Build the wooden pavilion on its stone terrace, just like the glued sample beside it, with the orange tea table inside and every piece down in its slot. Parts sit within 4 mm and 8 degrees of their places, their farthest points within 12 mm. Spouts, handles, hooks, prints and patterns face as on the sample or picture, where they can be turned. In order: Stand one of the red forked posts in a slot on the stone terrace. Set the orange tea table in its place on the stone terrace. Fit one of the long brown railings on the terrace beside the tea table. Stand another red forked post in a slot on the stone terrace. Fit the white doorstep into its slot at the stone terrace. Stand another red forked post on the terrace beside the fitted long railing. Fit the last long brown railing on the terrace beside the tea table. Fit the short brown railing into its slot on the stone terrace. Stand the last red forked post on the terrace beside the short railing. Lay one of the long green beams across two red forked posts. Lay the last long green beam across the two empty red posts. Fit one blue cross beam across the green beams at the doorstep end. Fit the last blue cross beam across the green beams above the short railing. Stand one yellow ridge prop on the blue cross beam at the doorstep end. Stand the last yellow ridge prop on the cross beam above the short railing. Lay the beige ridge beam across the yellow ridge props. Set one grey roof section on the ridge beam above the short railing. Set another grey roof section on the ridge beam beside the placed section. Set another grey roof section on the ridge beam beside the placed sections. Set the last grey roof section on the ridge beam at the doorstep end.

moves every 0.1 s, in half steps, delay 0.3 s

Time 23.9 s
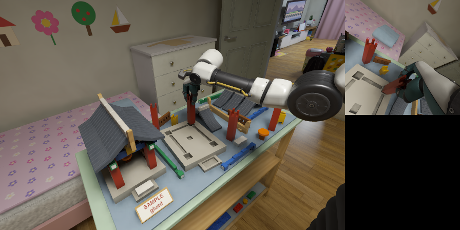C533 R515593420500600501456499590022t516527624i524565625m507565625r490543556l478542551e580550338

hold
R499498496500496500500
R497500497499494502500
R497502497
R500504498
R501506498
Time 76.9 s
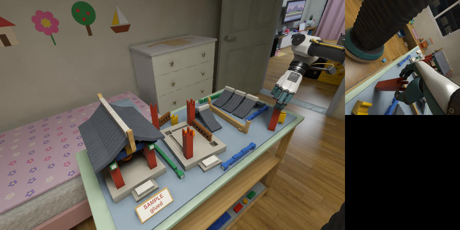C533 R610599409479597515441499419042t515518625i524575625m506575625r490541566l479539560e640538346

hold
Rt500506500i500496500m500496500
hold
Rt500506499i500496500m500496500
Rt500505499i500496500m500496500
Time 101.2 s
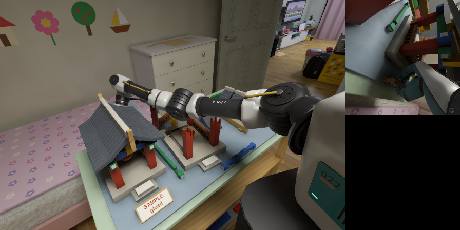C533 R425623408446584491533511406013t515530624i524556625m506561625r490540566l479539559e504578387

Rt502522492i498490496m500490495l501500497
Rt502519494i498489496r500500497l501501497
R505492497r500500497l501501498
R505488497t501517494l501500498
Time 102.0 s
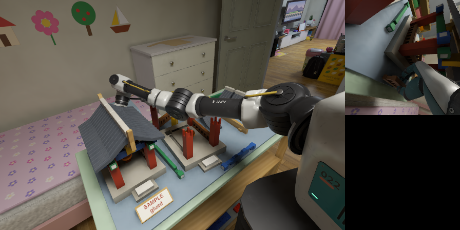C533 R425622408446584491533511406008t515534624i524556625m507559624r490540561l479540555e504577387

R504478501
hold
Rr500501499l500501499
hold
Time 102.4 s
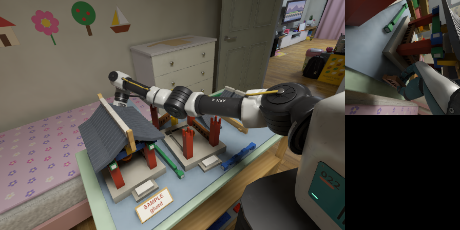C533 R425619409446583491533511406008t515534624i524556625m506559625r490540559l479540553e502575386

hold
R500472502500508500500r499501499
R496444507499514502500
R491414513497522503500
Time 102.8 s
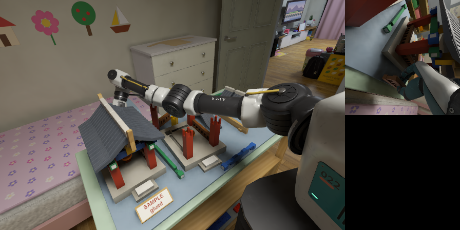C533 R425618409446584491533511406008t515534624i524556625m506559625r490542557l478542551e502573386

R489400513497528503500
R485386514497532503500
R482382511497532503500
R478380501496532501500
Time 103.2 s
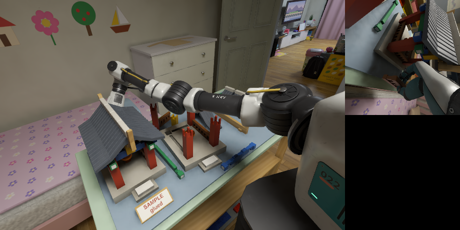C533 R422606412444583496522510403008t515534624i524556625m506559625r490542556l478542551e502570387

R474384488496534501500
R474388469496534501500
R474398453498534500500
R477406432500536500500
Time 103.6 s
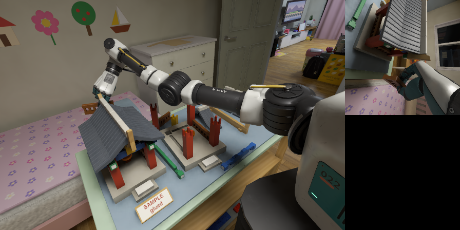C533 R417583415444583507499507400008t515534624i524556625m506559625r490542556l478542551e500561386

R480414414500538500500
R485424407498540500500
R489430408498538500500
R494442417500534500500
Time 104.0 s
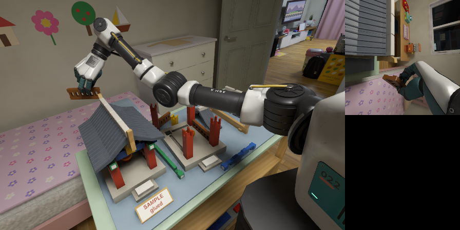C533 R411563405447583520474506404008t515534624i524556625m506559625r490542556l478542551e496559381

R499454430500528500500
R503470448500522500500
R505484464500516500500
R505494480
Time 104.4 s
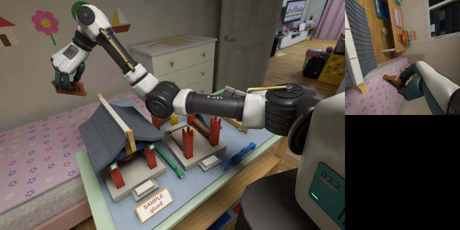C533 R409550388454583532451506413008t515535624i524556625m506559625r490542556l478542551e490563371

hold
hold
hold
hold
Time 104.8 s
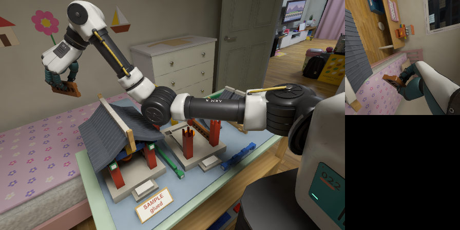C533 R409548381457583536443506418008t515535624i524556625m506559625r490542556l478542551e487564365

hold
R502496500
Ri498488495r500501500
R502496500
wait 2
R503496497502500500500
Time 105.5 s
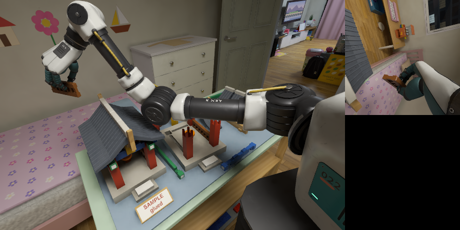C533 R409548382457583536443506418008t515534624i524556625m506559625r490542556l478542551e487564365

R503498497
hold
R502498500e507494504
Re512490505
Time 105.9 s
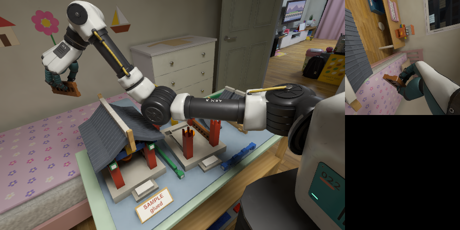C533 R409548382457583536443506418008t515535624i525555625m506559625r490543556l478542551e487564365

Re517488508
R503502497e517492508
Re518488508
Re521486509
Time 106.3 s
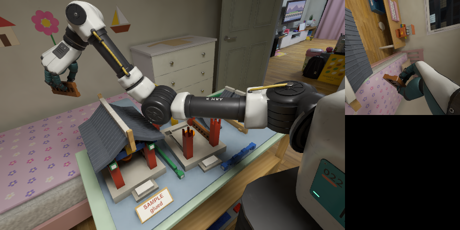C533 R409548382457583536443507418007t515535623i525555625m506559625r490543556l478542551e488563365

Re523484511
Re523482511
Re523480509
R503498497e522480507
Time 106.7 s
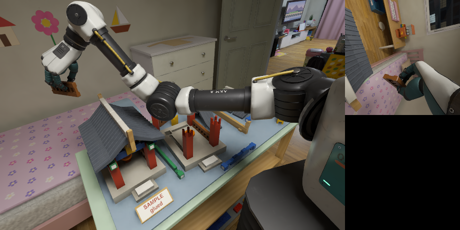C533 R409548382458583536443507418007t515535623i525555625m506559625r490543556l478542551e492561366

Re520480507
Re518480506
Re516480506
R504496499e514482505
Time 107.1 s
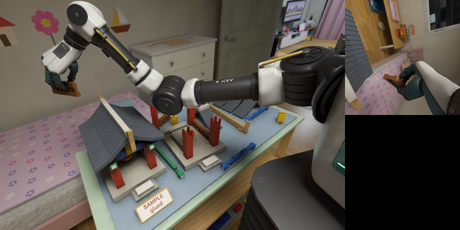C533 R409548382458583536443507418007t515535623i525555625m506559625r490543556l478542551e496557368

R503494497e511484503
Re507488502
hold
hold
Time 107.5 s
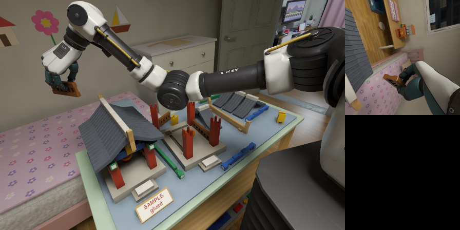C533 R409548382458583536443507418007t515535623i525555625m506559625r490543556l478542551e500554369

hold
hold
R504492499t502516495i496488495
hold
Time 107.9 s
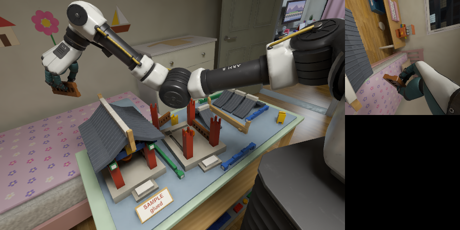C533 R409548382458583536443507418007t515535623i525555625m506559625r490543556l478542551e501553369

hold
B497499498
B491496492
B482491485
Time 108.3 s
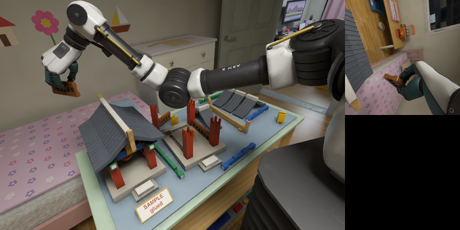C533 R409548382458583536443507418008t515534624i523556625m506558625r490543556l478542551e501553369

B473487478
R510494506498500500500 B465484472
B459482467
B454480463
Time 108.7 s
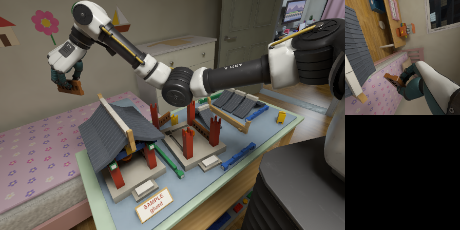C533 R413548387459583538441507420008t515534624i522556625m506557624r490543556l478542551e506553373

R502494493 B451478461
B450478459
B450478459
Rt501517494m500494497 B452479460
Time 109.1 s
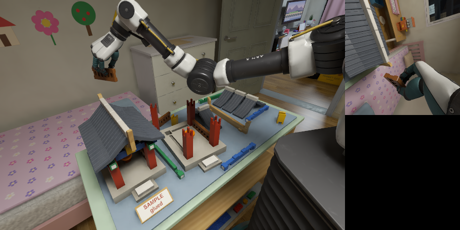C533 R438548414462583540434506425008t515534624i522556625m506557624r490543556l478542551e528553391

B456480464
B462483469
B468486474
B476489480
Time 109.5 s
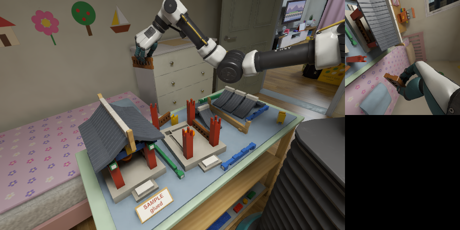C533 R472548444467583544426506433008t515534624i522555625m506557624r490543556l478542551e558553410

B484492487
B493496494
hold
hold
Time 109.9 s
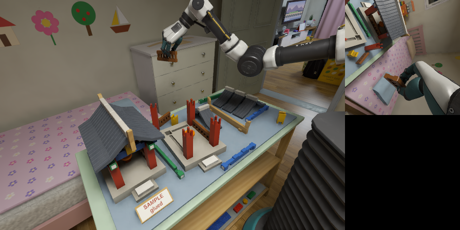C533 R496548461470583547421506439008t514534624i522555625m506558624r490543556l478542551e579553421

hold
hold
hold
hold
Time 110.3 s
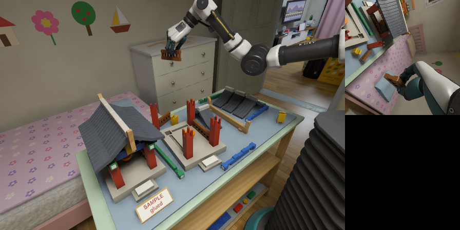C533 R499548463471583547420506440008t514534624i522555625m506558624r490543556l478542551e582553422

hold
hold
hold
hold
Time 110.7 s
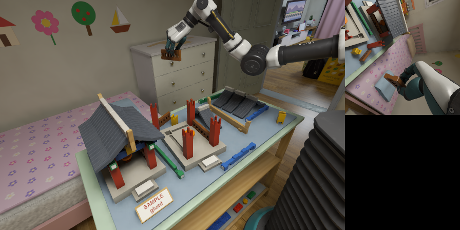C533 R499548464471583547420506440008t514534624i522555625m506558624r490543556l478542551e582553423

R508518490500504500500
R512544481500508500500
R514574474500510500500
R515590469500512502500
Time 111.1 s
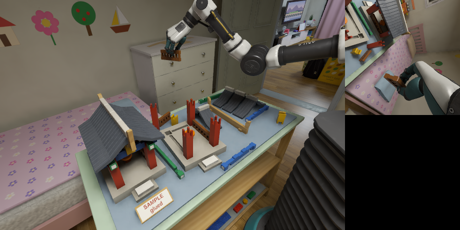C533 R499548464471583547420506440008t514534624i522555625m506558624r490543556l478542551e582553423

R516602467500514502500
R516608465500514502500
R516608465500514500500
R516608465500512500500
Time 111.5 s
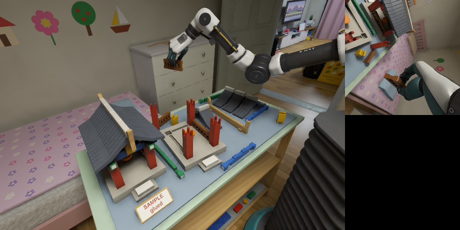C533 R501562459474583549416506446008t514534624i522555625m506558624r490543556l478542551e590564423

R516608467500512500500
R516610467500514502500
R516606467500514502500
R515602469500512502500
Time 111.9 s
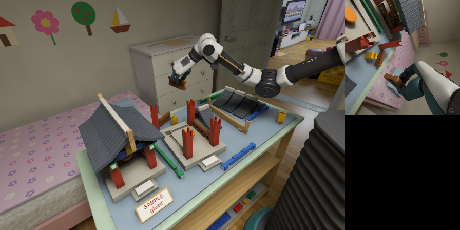C533 R504584453479583551411506454008t514534624i522555625m506558624r490543556l478542551e600579418

R512590474500510500500
R511576479500510500500
R508554483
R507538488500504500500
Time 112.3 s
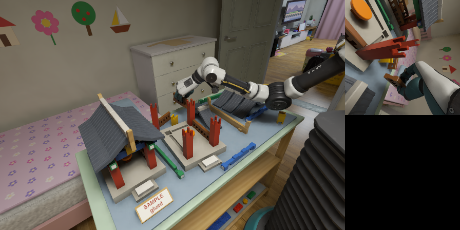C533 R507607447483583553407505462008t514534624i522555625m506558624r490543556l478542551e608590409

R504516493
hold
hold
hold
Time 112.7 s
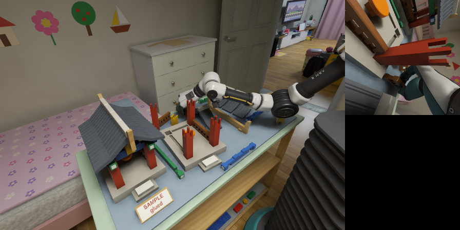C533 R509620444486583554406505467008t514534624i522555625m506558624r490543556l478542551e611595403

hold
hold
R500494500
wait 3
R502496501502500500500
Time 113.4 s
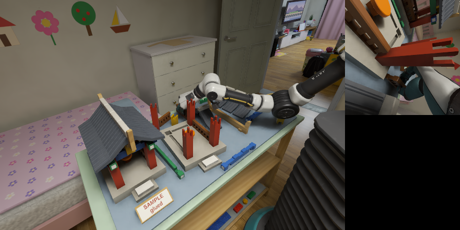C533 R509621444486583554406505467008t514534624i522555625m506558624r490543556l478542551e611595403

R503498505506498499500
R502498508509494496500
R502498508509494496500
R500496508509494496500
R502498510509494496500
R502498508509494496500
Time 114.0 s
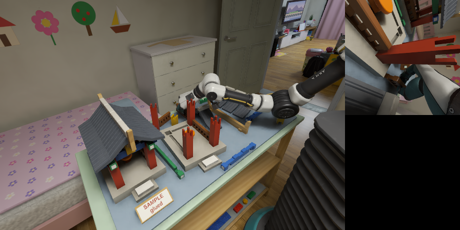C533 R509621445486582556406507466008t514534624i522555625m506558624r490543556l478542551e611595403

R503502505i499489495m499495498
R502506500
R501508498
R501506498
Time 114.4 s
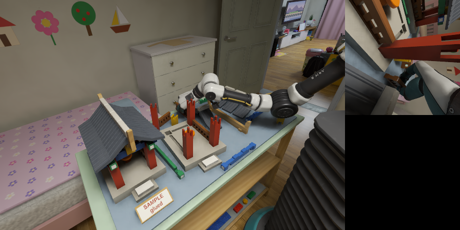C533 R509621447486578560408513463008t514534624i522555625m506558624r490543556l478542551e610595403

hold
hold
R501498498
hold
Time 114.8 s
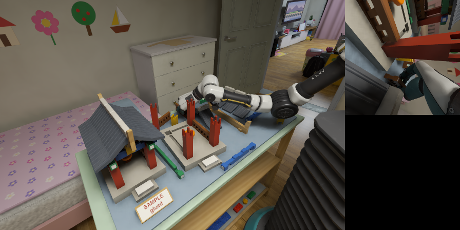C533 R509623448486578561408513462007t514534624i524555625m505558625r490543556l478542551e610595403

Rt502515495i498492497m500496498
Rt501511497i499494498m500498499
Rt501508498i499496499
Rt501506499i499496499m501499500
Rt501504499i499498499
Rt500501500i500499500m500499500
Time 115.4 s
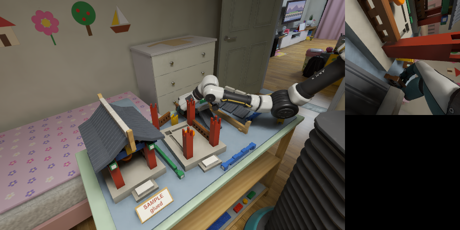C533 R509623448486578561408513462008t514534624i524555625m505558625r490543556l478542551e610595403

R502498500t500499500i500501500m499501500
Rt500497500i500503500m499503500
Rt500495500i500507500m499506500
Rt501495500i500510500m500507500r500500503l500498504
Rt501497500m501504500r500498506l500499503
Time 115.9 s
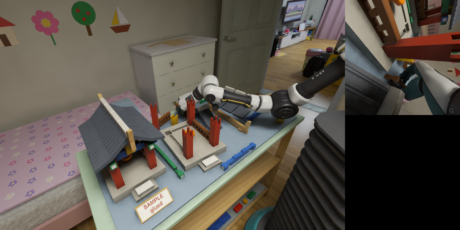C533 R509623447486578561408513462011t513532624i524556625m505559625r490543556l478542551e610595403

Ri500504500m501502500r500499504l501497504
R501490498t501500500r500498506l501499504
R501470498l501499504
R500452498r500498503
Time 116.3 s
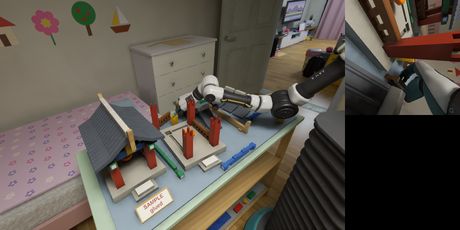C533 R509624448486578561408513462023t514527624i524566625m506566625r490542560l478540554e610595403

R500452500496498501500r500500502l500500502
R500464502491498498500t500499500i500502500m500502500
R500478506483498496500
R496486509476498494500
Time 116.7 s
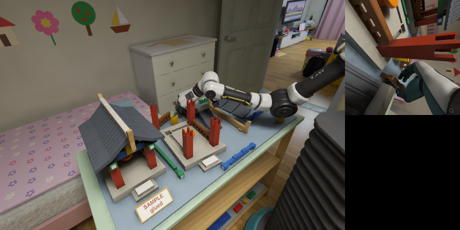C533 R509618448486578561408513462024t515527624i524566625m506566625r490540565l479539558e610594404

R497490511467496492500
R495488514463494491500
R496490516463494491500
R495492514462494489500
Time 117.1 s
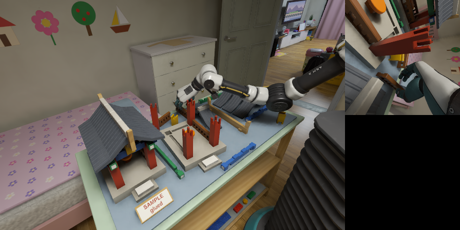C533 R509615449488586550409511459026t515526624i524568625m506568625r490541566l478539559e608590409

R495492514462494489500
R493492512465494490500
R495492512469494491500
R496494509475494492500
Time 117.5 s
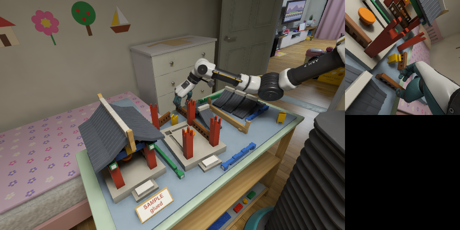C533 R507614451493597524412506453027t515526624i524568625m506568625r490541566l478539559e602581417

R500496506482496494500
R500496502489498497500
R501496498493498498500
hold
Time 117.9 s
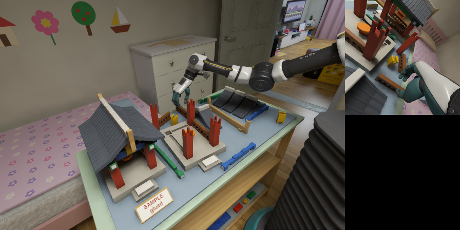C533 R506614453499600504414501449027t515526624i524568625m506568625r490541566l478539559e592570420

hold
hold
hold
hold
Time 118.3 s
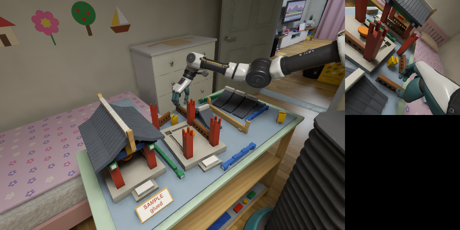C533 R506614453500600499415500448027t515526624i524568625m506568625r490541566l478539559e588566420

R503496497
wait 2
R503496497
R505506497502502501500
R505518497
R505526497502502500500
R501526498
R501520498
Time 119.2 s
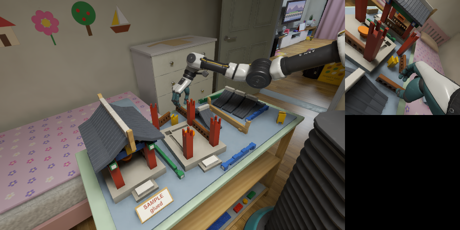C533 R506615453500600500415500448027t515526624i524568625m506568625r490541566l478539559e589567420

R501514498
R503504497
hold
hold
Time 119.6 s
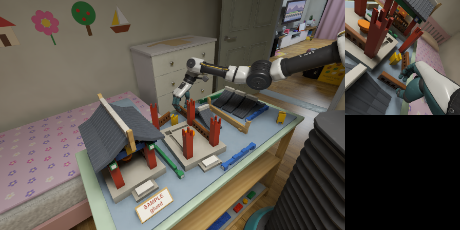C533 R506621453500600500414500449027t515526624i524568625m506568625r490541566l478539559e588567419

Rt500505500i500496500m500496500
hold
Rt500505500i500496500m500496500
Rt500504500i500496500m500496500
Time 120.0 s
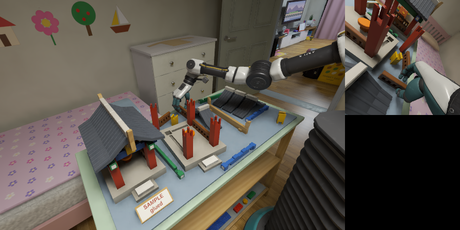C533 R506622453500600500414500449027t515526624i524568625m506568625r490541566l478539559e588567419

Rt500504500i500496500m500496500
Rt500504500i500496500m500496500
Rt500504500i500496500m500495500
Rt500501500i500496500
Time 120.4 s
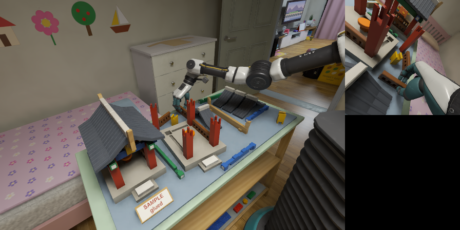C533 R506622453500600500414500449015t515532624i524563625m506563625r490541566l478539559e588567419

Ri500499500m501500500
Rt501510497i499497499m500497498r500500499l501500499
Rt502519493i499494497m500494496r500500497l501500497
Rt503523491i498491496m499491495
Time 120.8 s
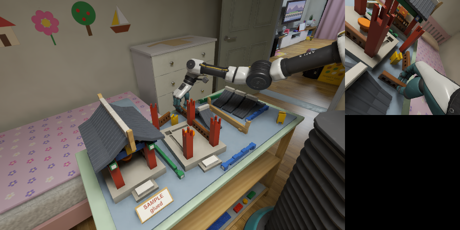C533 R506622453500600500414500449010t515533625i524559626m506559626r490541566l478539559e588567419

Rt502521492r500500497
R503490497i498490497m499490496r500500497l501501497
R503484497
R503476497r500500497
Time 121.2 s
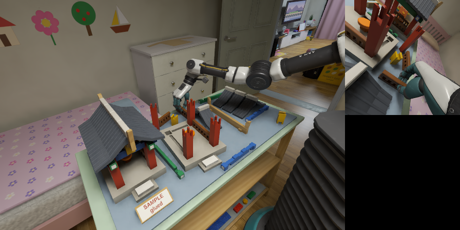C533 R506622453500600500414500449008t515537624i524559625m506559625r490540563l479539557e588567419

R503472497r500500497l500500498
R503468497
R503468497
R503476495r500501498l500501498
